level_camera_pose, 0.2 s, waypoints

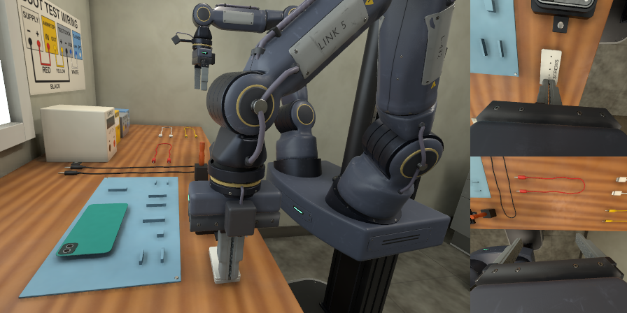R -122 15 942, 0 100 0, -32 0 95, 110. L 9 243 296, 0 100 0, 98 0 22, 2. Camera 1085, 2 27 96, 100 -7 0
R469504485500600500468500595110 L502561324500600500598500522002

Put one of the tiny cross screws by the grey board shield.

R469504486 L502560325500600499598500522006
